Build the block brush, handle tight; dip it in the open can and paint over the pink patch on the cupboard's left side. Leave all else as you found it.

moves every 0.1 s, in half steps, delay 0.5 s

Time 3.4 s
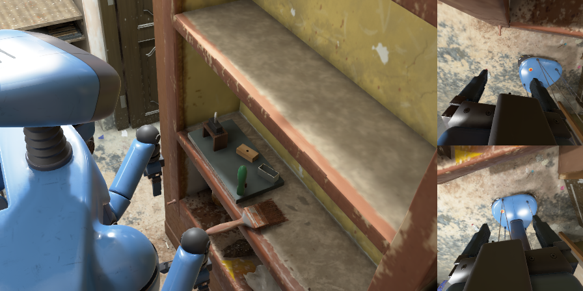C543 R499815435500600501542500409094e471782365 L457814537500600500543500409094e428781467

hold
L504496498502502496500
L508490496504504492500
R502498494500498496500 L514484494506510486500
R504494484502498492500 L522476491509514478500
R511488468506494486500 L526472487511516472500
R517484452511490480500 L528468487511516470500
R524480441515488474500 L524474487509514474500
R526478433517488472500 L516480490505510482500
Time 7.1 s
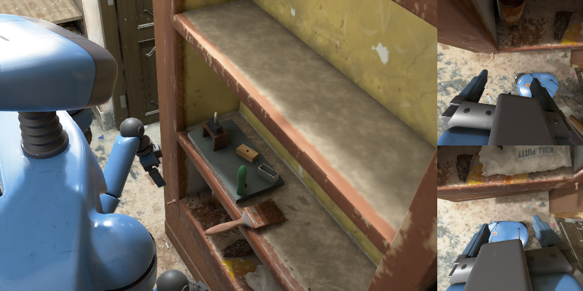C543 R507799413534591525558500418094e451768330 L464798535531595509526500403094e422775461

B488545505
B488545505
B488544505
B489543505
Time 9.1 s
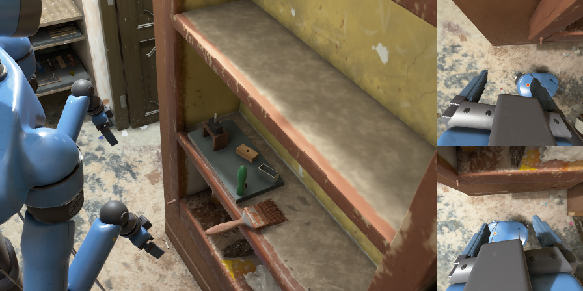C543 R465799464533591526562500421094e413768379 L416798584531595510530500405094e378775509

R514486512504508498500 L526474489507514474500
R527472527506512494500 L528470487507516472500
R539456539506518490500 L528468487505516470500
R551442549508524488500 L528468489505516470500
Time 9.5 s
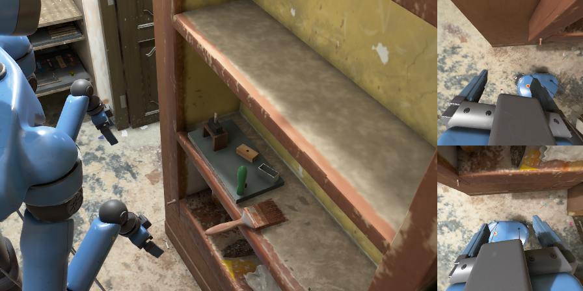C543 R464799464533591526562500421094e413768379 L416798585533594510529500404094e377775508

R560430554510526486497 L528470487505516470500
R566426554510526486500 L528468485503516470500
R567424552510524486495 L526466485503516470500
R567422548508524486500 L526466485501518470500
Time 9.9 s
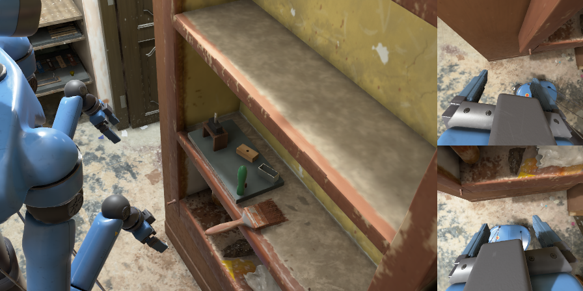C543 R469795468539588526555501417094e415770383 L422792582551585510518500402094e377775506

R567422546506524486497 L527468483501518470500
R569424546504522486500 L525468483499516470500
R571424544504522486500 L525466483497516470500
R571428544504524486500 L526466485497516470500
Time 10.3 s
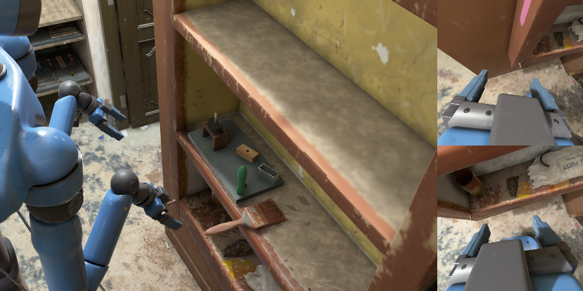C543 R483779480552582524539502408094e423775402 L428785579570571504506500400094e376775504

R573432546504526488496 L525466483497516470500
R577438548502526490500 L523466483497516470500
R579444548498526494500 L522466485497516472500
R585452544498528496500 L516474486497512480500
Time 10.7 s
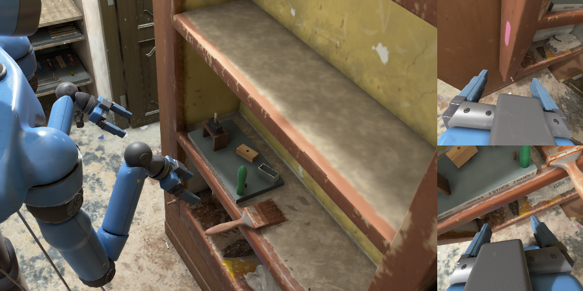C543 R498762490564575517522504403087e434774425 L434777575584553494493500400094e377775504

R589460537498528498500 L510484490496508486500
R595468519496530502500
R600474503496532504500 L502498498
R598482489498532502500
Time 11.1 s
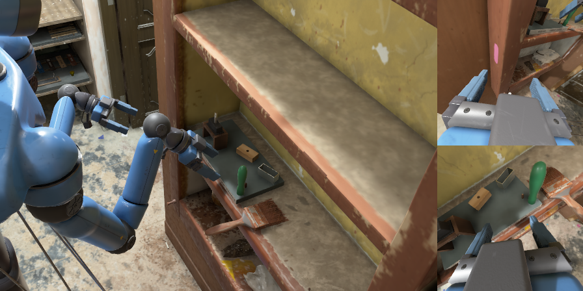C543 R515748500572570505503504400083e445767446 L439770571593533482481500402094e377775506

R591488483498534502500
R570492486500536502500
R548496493500536498500
R524500505498534496500
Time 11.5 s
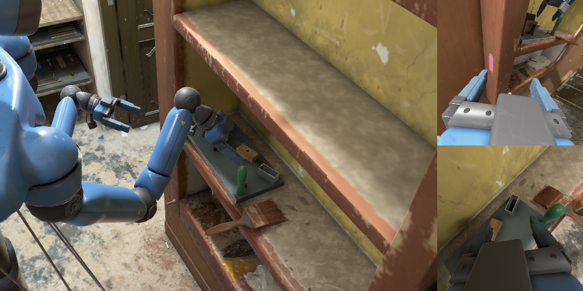C543 R535739506570570486479501402083e459753462 L441767570594524477476500403094e377775507

R506500514498532494500
R493500518498526496500
R490502514498516498500
R494502508500508498500
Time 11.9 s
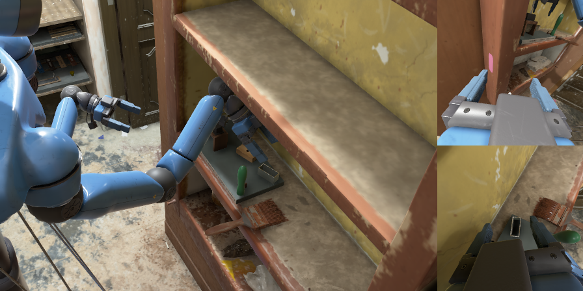C543 R553737503563571467454500411083e472739469 L441767569594524477476500403094e377775507

R498500502
hold
hold
hold
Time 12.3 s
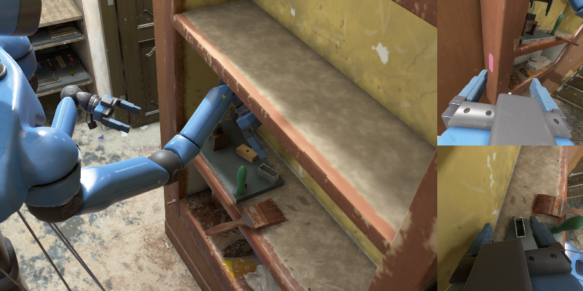C543 R554737506556568452435500424083e476728475 L441767570594524477476500403094e377775507

hold
R502506498
R508516492498498498500
R514526486496498496500
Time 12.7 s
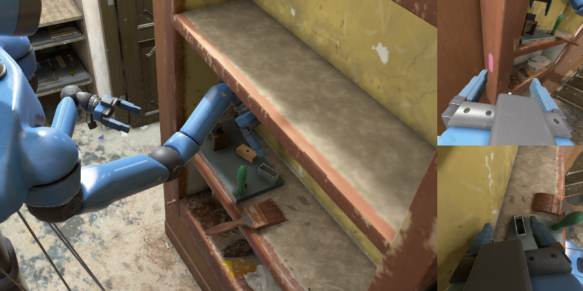C543 R554737506555568451434500425083e476726476 L441767569594524477476500403094e377775507

R516532484496498496500
R514528486
R510518490498500498500
R504510494498500498500
hold
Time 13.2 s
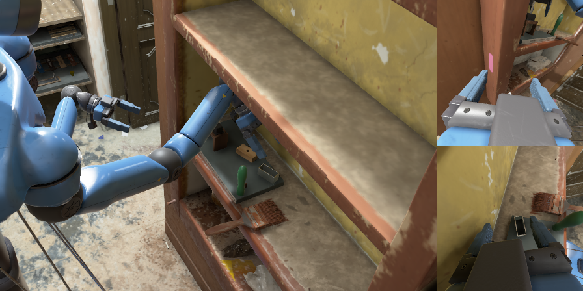C543 R555739506556567451434500425083e476727475 L441767570594524477476500403094e377775507

hold
hold
R500498500
hold
